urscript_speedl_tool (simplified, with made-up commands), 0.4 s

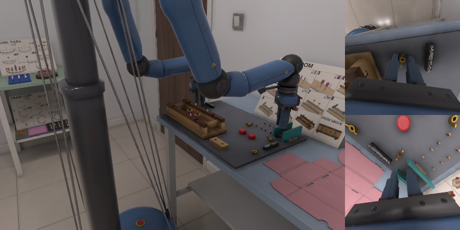R 405 428 904, 0 100 0, 7 0 100, 22. L 128 480 1269, 0 100 0, 98 0 20, 22. Base. Camera 515, -1 39 92, 100 2 0

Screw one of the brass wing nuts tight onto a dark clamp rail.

right: speedl(in_tool([0.000, 0.000, 0.000, 0.00, 0.00, 0.00]), a=5)
right: rq_move(196)
left: speedl(in_tool([0.000, 0.000, 0.000, 0.00, 0.00, 0.00]), a=5)
left: rq_move(255)
set_base([0.000, 0.000, 0.000])
